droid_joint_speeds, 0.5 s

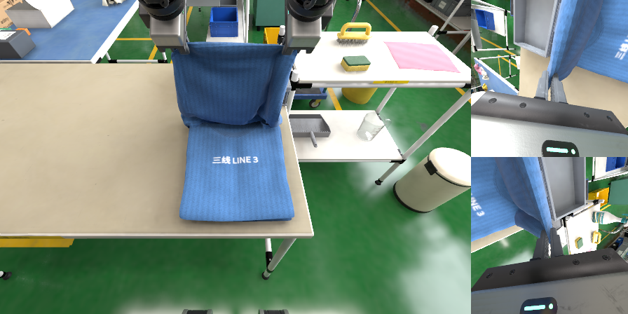R joints 111 29 -107 94 -105 68 -20, 576 -110 294, 57 0 -82, 82 0 57, 6. L joints 114 28 -111 94 -102 65 -20, 577 109 296, 57 0 -82, -82 1 -57, 7. Torso joints 452. Base. Head 0 53. Camera 114 0 517, 60 0 -80, 0 -100 0

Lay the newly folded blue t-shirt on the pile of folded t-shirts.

[-0.01, 0.04, -0.02, 0.12, -0.06, 0.00, 0.10, 0.95, -0.01, 0.03, -0.02, 0.12, -0.07, 0.00, 0.11, 0.95, 0.000, 0.000, 0.000, 0.000, 0.00, 0.00]
